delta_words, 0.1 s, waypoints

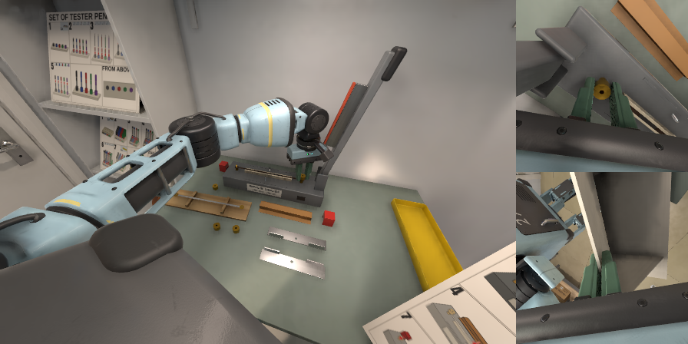R 398 203 -73, -47 87 -16, 82 50 28, 3. L 156 395 464, 4 100 -1, -98 4 -20, 21. Base. Head 37 39. Camera 484, 0 63 78, 100 0 0

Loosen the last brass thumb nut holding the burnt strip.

R near 1 tipaway 0 close 2 L left 1 tipaway 0 close 20 B500500500 E495497
